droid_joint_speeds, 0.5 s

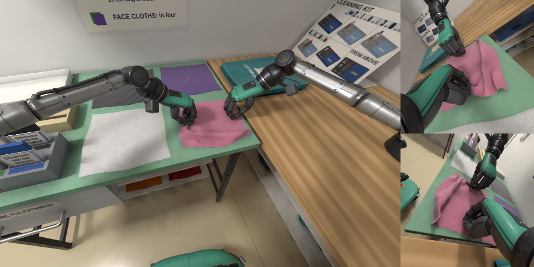R joints 79 52 -69 75 114 -73 -68, 566 -229 816, -4 7 -100, 13 99 6, 0, tips 16 47 119, 20 58 123, 4 58 123, -12 60 122, -28 62 109. L joints 89 26 -86 80 101 -50 -32, 559 -43 814, -2 -8 -100, -22 97 -8, 0, tips 17 -48 119, 21 -59 124, 4 -57 123, -12 -58 122, -28 -59 110. Torso joints 178. Base. Head -10 38. Camera 174 -15 1217, 63 -14 -77, -17 -98 4

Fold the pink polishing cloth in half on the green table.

[-0.03, 0.00, 0.02, 0.00, 0.03, 0.02, -0.02, 1.00, 0.001, 0.020, 0.000, 0.001, -0.020, 0.000, 0.000, -0.018, 0.000, 0.000, -0.017, 0.000, 0.000, -0.017, 0.000, -0.02, -0.01, 0.02, -0.01, 0.01, 0.02, -0.02, 1.00, -0.001, -0.004, -0.003, -0.001, 0.005, -0.001, 0.000, 0.005, 0.000, 0.000, 0.006, 0.000, 0.000, 0.005, 0.000, 0.000, 0.000, 0.000, 0.000, 0.00, 0.00]
